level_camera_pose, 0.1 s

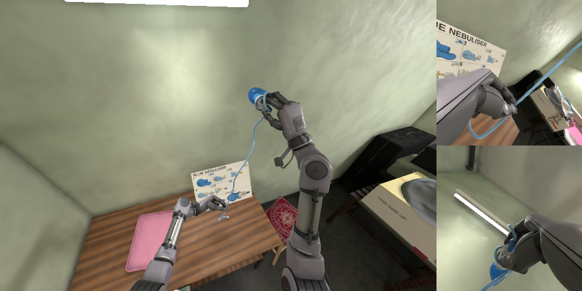R 155 208 450, -44 2 90, -14 -99 -4, 26, tips 14 25 125, 22 65 125, 5 68 126, -12 43 56, -28 40 51. L 33 735 379, 93 24 -26, -22 -18 -96, 0, tips 15 -37 126, 21 -53 126, 5 -51 127, -12 -43 56, -28 -40 51. Base. Head 6 40. Camera 1028, 0 64 77, 100 0 0
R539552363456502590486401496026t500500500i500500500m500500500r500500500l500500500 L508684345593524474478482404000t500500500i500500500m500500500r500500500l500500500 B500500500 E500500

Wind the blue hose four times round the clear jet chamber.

R531547361443495582501400495012t505536486i499483494m500481492l500500501 L510682345595518475479480404000t502482494i499508497m500508496r500501500l500501501 E499500
